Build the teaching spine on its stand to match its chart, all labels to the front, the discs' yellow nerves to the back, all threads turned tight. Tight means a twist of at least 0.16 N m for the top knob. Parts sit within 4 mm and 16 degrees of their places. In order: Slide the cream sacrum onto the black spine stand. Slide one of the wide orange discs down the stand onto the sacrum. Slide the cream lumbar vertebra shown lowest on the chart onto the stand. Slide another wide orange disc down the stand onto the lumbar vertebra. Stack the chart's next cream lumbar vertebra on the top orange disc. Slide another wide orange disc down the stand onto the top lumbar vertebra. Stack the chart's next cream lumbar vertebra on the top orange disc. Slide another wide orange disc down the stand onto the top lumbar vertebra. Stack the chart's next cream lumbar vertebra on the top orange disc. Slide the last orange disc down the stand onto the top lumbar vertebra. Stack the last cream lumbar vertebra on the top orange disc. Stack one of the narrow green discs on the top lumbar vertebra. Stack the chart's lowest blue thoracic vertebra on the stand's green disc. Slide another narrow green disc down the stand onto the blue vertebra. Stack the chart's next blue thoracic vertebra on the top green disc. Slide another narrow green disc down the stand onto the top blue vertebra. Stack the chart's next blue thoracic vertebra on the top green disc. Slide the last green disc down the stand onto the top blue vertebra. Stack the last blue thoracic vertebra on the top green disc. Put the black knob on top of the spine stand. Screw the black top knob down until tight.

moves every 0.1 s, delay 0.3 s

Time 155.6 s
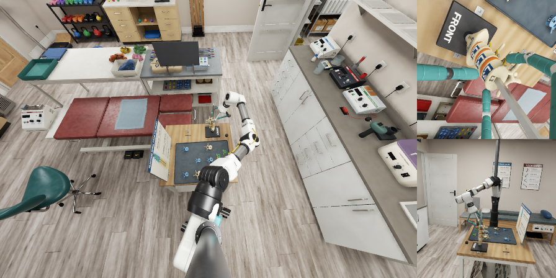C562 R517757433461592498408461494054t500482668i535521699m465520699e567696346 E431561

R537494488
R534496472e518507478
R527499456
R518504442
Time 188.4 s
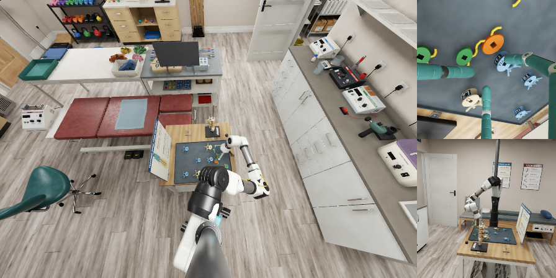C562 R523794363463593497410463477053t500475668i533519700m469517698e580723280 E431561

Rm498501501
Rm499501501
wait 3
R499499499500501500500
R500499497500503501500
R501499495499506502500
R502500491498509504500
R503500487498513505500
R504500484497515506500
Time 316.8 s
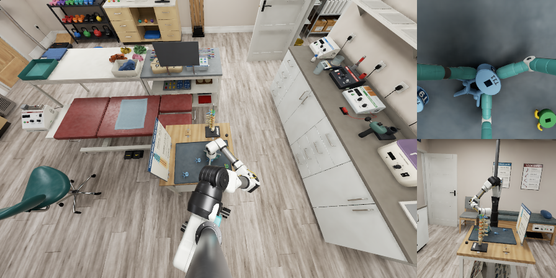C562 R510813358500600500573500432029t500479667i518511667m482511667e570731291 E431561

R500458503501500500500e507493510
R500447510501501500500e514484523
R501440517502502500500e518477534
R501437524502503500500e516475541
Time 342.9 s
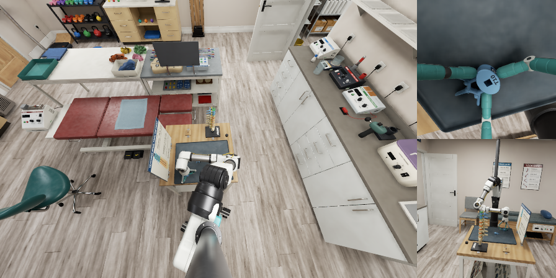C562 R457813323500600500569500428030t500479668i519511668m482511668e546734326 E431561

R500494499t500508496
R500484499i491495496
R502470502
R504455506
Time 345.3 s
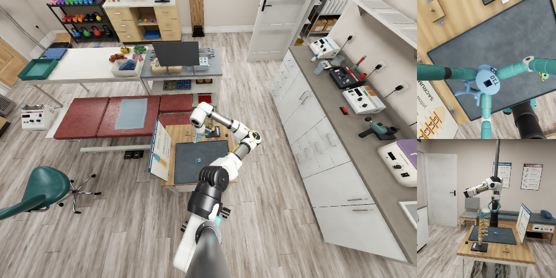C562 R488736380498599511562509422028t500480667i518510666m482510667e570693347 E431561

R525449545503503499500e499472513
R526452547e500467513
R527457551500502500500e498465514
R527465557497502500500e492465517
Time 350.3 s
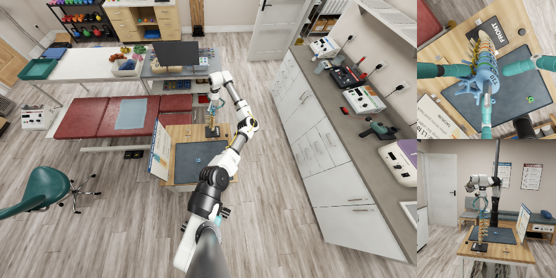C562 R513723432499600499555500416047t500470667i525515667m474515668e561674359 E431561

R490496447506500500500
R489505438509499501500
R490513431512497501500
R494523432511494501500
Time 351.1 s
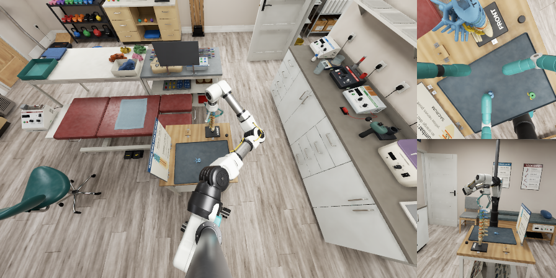C562 R509722408498599513557511419047t500470667i526515668m474515668e573685346 E431561

R515552452497480499500
R516552453497479498500e519519449
R515552452497479498500e514523448
R514552452497479498500e511523447
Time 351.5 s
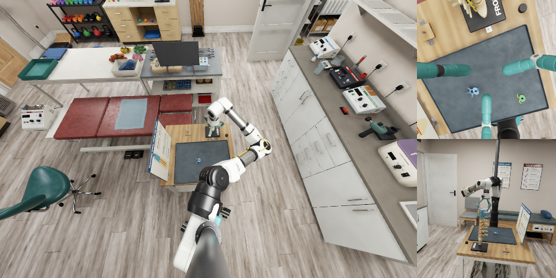C562 R512737391497599514571512430047t500470667i526515668m474515668e583694331 E431561

R514552452497480498500e506528444
R514552453497480498500e506522444
R515551453497480498500e501523442
R514551453497479498500e498521441
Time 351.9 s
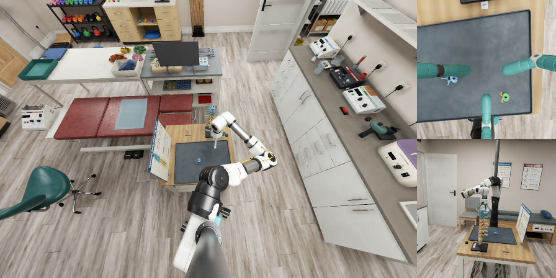C562 R517754375496599510585509448047t500470667i526515668m474515668e589701314 E431561

R514552452497479498500e493524438
R514552452497479498500e492519440
R514552452497480498500e489517440
R514551454497480498500e492508447
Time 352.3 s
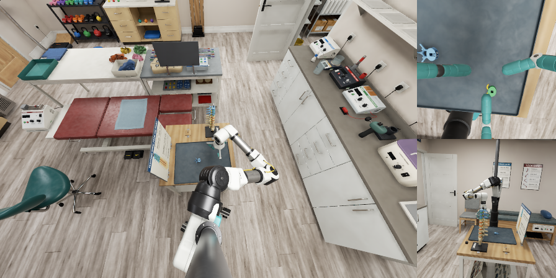C562 R522771361497600507595505469047t500470667i526515668m474515668e590708295 E431561

R513549455497481498500e496500456
R512544460498482498500
R510536467498485498500
R506525477499490499500
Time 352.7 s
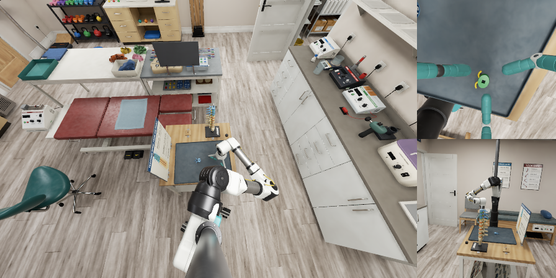C562 R527788345497600503600503491047t500470667i526515668m474515668e587714275 E431561

R503514487
hold
R499501498500499500500
hold
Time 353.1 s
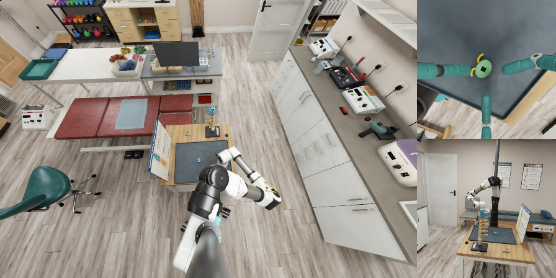C562 R531802334499600500600501509047t500470667i526515668m474515668e588711267 E431561

hold
R499507500500499500500
R499516499500498500500
R499523499
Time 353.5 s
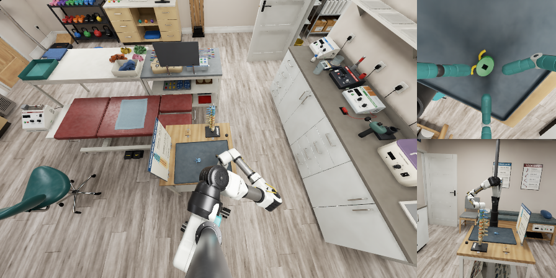C562 R531803333499600500599501511047t500470667i526515668m474515668e588711266 E431561

R499525499e493511501
R499523500500499500500e492511501
R498519499
R499512499
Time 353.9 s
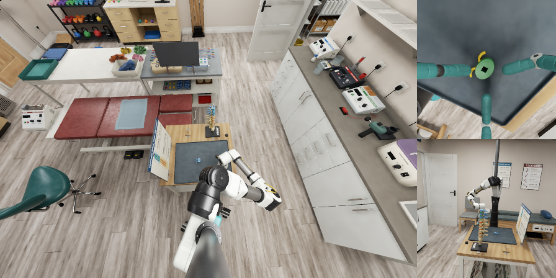C562 R531807333499600500599501512047t500470667i526515668m474515668e588712266 E431561

hold
hold
hold
Rt500504500i496498500m504498500
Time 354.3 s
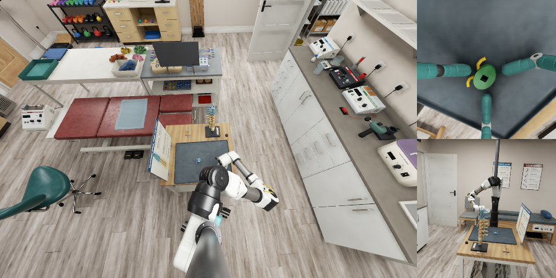C562 R531814333499600500599501513047t500470667i526515668m474515668e585715266 E431561

hold
Rt500504500i496498500m504498500
Rt500504501i496498500m504498500
Rt500504501i496498500m504498500
Rt500504501i496498501m504498501
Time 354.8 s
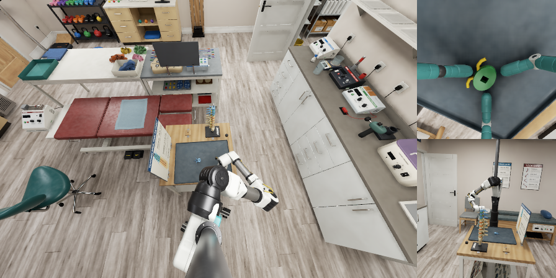C562 R531814333499600500599501513041t500473667i523514667m477513667e585715266 E431561

Rt500504500i496498500m504498500
Rt500501500i500499500m504497500
Rt500501499i498498498m502498498
Rt500502499i497498498m502498498
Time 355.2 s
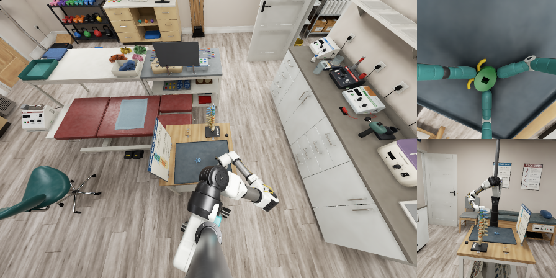C562 R531814333499600500599501513031t500478667i519511667m481511667e585715266 E431561

hold
Rm502499499
Rt500502500
hold
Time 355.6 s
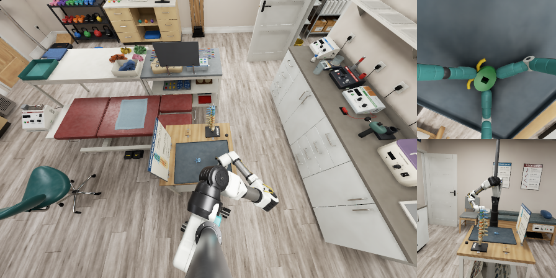C562 R531814333499600500599501513029t500479667i518510667m482510667e585715266 E431561

hold
R499491500
R499479501
R498463504
R497451509501500500500e505495503
R496443519e500503507
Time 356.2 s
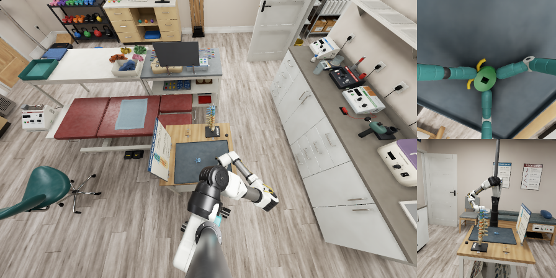C562 R531814333499600500599501513029t500479667i518511667m483510667e586715266 E431561

R494440528502501500500e499506518
R492440536502501500500e502504535
R491442541503501499500t500502499i498499500e505501546
R491443544503501500500e504499552
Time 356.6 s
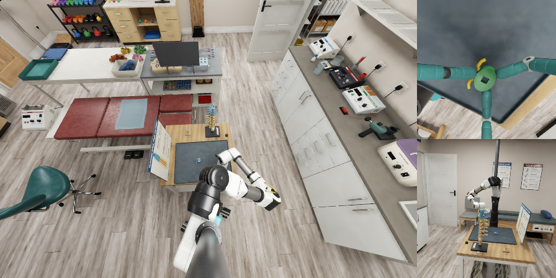C562 R531801336499600501599501513029t500479667i518511667m483510667e587712267 E431561

R491443544503501500500e503497555
R491443544503501500500e501495557
R491443544503501500500e500491559
R491443544503501500500e501483561
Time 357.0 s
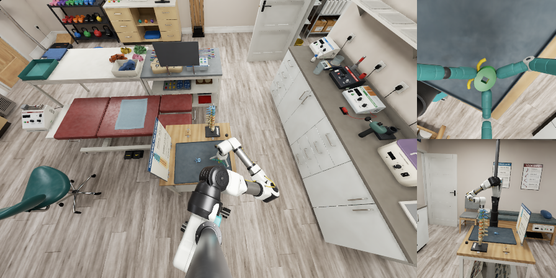C562 R529782349499600504599501512029t500479667i518511667m483510667e588713278 E431561

R491443544503501500500
R491443544503501500500
R490443544503501500500
R490443544503501500500
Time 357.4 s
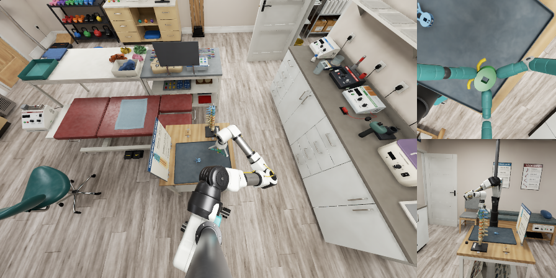C562 R526763363498600507599501511029t500479667i518511668m483510667e589710296 E431561

R490443543503501500500i498498499m501498500
R491443543503501500500
R491443543503501500500e483476551
R491443543503501500500
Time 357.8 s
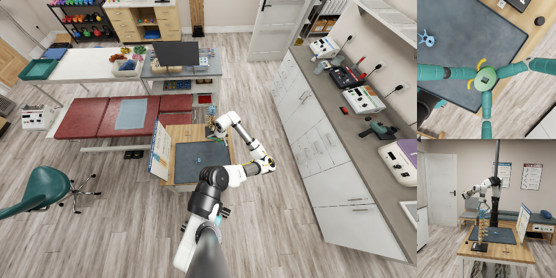C562 R523745377498600510600501510029t500479667i518511668m483510667e587703314 E431561

R490443544503501500500
R490445545503501500500e482463546
R490447548e483456544
R490454554499501499500e478453545
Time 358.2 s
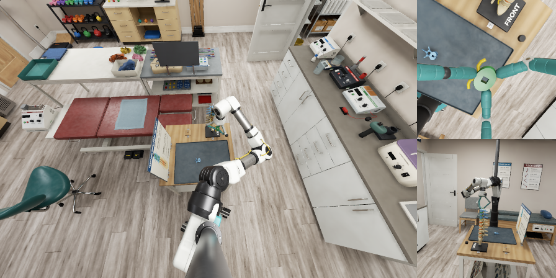C562 R521728392498599513600501509029t500479667i518510668m482510668e582696330 E431561

R490463559496501499500e471454546
R489476563493501499500e463459546
R489487562491501499500e458464543
R491495553491501499500e458471537
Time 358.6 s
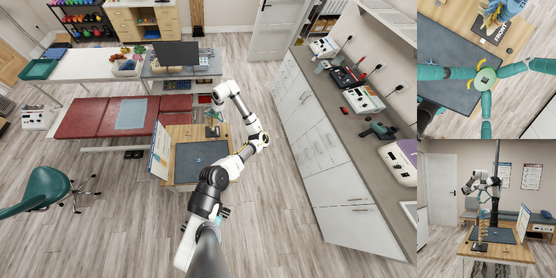C562 R518711408498599514600501508029t500479667i518510668m482510668e577683345 E431561

R494498540493501499500e464479528
R497499523
R499499510499500500500
hold
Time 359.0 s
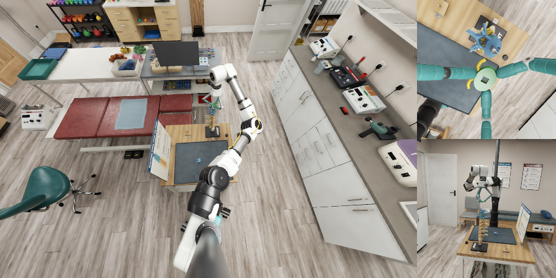C562 R515705427499600503600501507029t500479667i518510668m482510668e564670359 E431561

R500498499501500500500
hold
hold
R500504498501501501500
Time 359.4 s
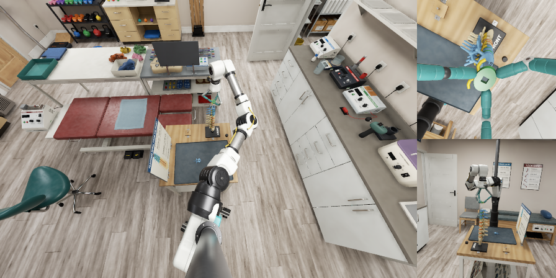C562 R514705432499600499600501506029t500479667i518510668m482510668e559668362 E431561

R500510498500502501500
R500515498500502501500
R500517498
R500517498500501501500
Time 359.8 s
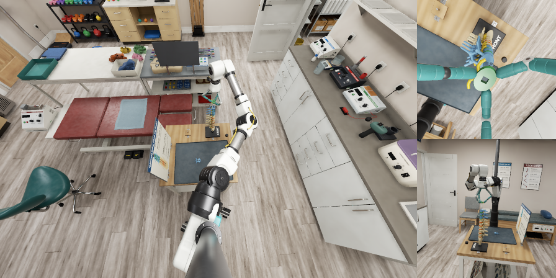C562 R514705432499600500600501506029t500479667i518510668m482510668e559668362 E431561

R500517498
R501517498
R500517498
R500517498e499509499
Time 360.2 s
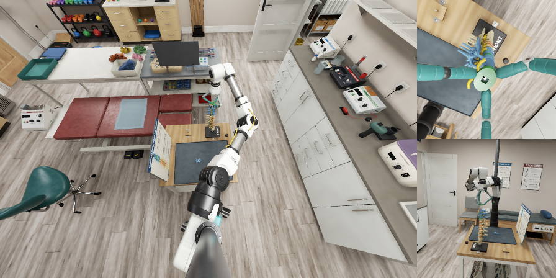C562 R514711432498600500600502504029t500479667i518510668m482510668e560670361 E431561

R500515498e497511500
hold
R500504499
hold
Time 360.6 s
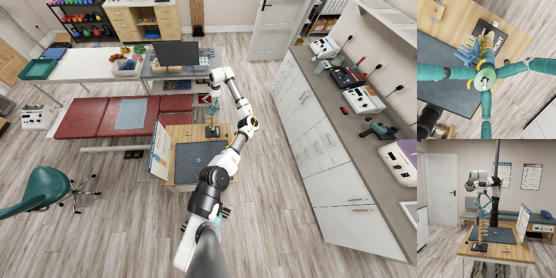C562 R514717432498600500600502504029t500479667i518510668m482510668e561672360 E431561

R500499498
hold
hold
Rt500501499i499499499m501500499
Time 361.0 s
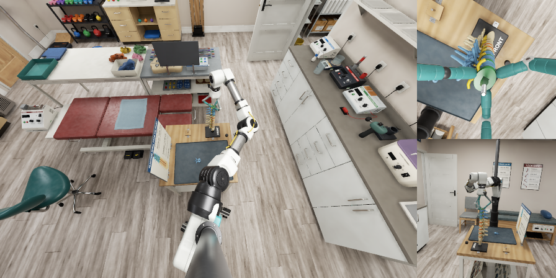C562 R514719433498600500600502504029t500479667i518510668m482510668e561674359 E431561

Rt500501500i499500500m500500501
Rt500499500i501501500m499500500
Rt500498500i502501500m498501500
Rt500497500i503501500m498501500
Rt500497500i503501500m497502500
Rt500494500i506503500m494504500
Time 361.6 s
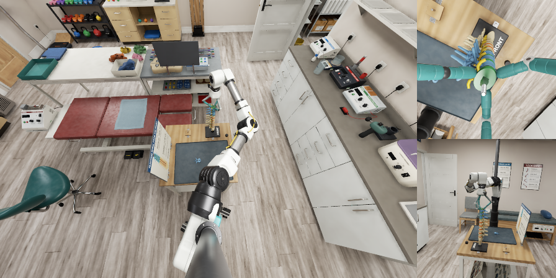C562 R514719432498600500600502504031t500478667i519511668m481510668e561674359 E431561

Ri505503500
hold
hold
R500495498
